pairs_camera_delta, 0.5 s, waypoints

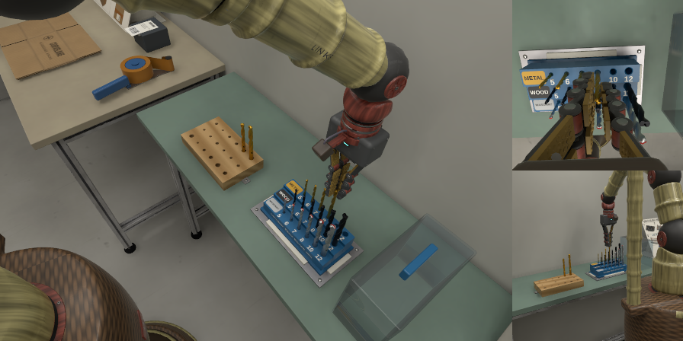R 172 37 672, 0 63 77, 60 62 -51, 6. Camera 1576, -1 -64 -77

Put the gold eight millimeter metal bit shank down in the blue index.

position x=+0 y=+12 z=+15 grip=-6
